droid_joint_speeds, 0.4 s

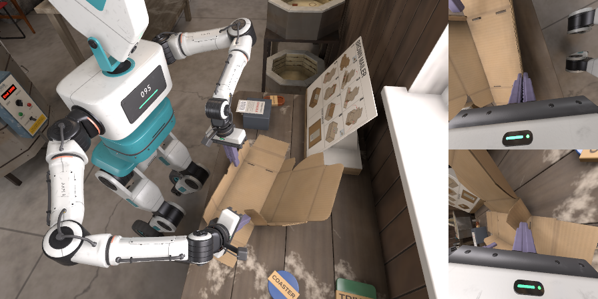R joints 82 50 -92 80 127 -55 25, 561 -150 812, 13 70 -70, -12 -69 -71, 0. L joints 105 19 -107 107 90 -74 -2, 434 36 814, 18 0 -98, -98 0 -18, 2. Torso joints 251. Base. Camera 716 -472 1634, -33 52 -79, 89 45 -7

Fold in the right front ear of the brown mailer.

[-0.02, 0.60, 0.04, 0.40, 0.06, -0.14, -0.17, 1.00, -0.01, 0.00, 0.00, 0.00, -0.01, 0.00, 0.00, 1.00, 0.003, 0.000, 0.000, 0.000]
